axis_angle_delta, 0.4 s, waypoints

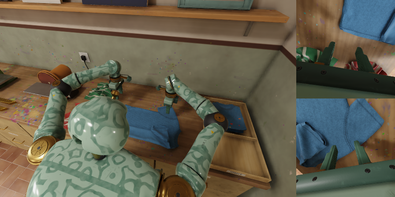R 586 -138 94, 0 0 -100, 100 -10 0, 41. L 589 205 126, -1 -1 -100, -100 0 1, 50. Base. Camera -14 -197 738, 69 23 -68, 30 -95 -1

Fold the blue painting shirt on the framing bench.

right position: 9.3 2.9 -1.6; rotation: -0.01 -0.02 1.00 26.5; gripper: 4.4
left position: 0.0 0.0 0.0
base: 0.0 0.0 0.0
